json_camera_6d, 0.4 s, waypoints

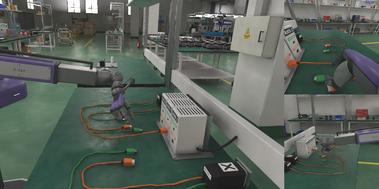R -60 118 991, 51 86 7, -35 28 -89, 15, tips 15 24 122, 15 71 123, 6 37 87, -8 31 78, -18 32 70. Base. Camera 499, 4 -95 -32
{"arm": {"position": [-0.060, 0.118, 0.991], "rotation": [0.782, -0.432, -0.450, -0.355, 0.285, -0.890], "gripper": 0.015, "thumb": [0.015, 0.024, 0.122], "index": [0.015, 0.071, 0.123], "middle": [0.006, 0.037, 0.087], "ring": [-0.008, 0.031, 0.078], "little": [-0.018, 0.032, 0.070]}, "base": [0.000, 0.000, 0.000]}

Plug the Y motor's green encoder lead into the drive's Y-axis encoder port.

{"arm": {"position": [-0.069, 0.131, 0.997], "rotation": [0.783, -0.414, -0.465, -0.373, 0.285, -0.883], "gripper": 0.015, "thumb": [0.015, 0.024, 0.122], "index": [0.015, 0.071, 0.123], "middle": [0.006, 0.037, 0.087], "ring": [-0.008, 0.031, 0.078], "little": [-0.018, 0.032, 0.070]}, "base": [0.000, 0.000, 0.000]}
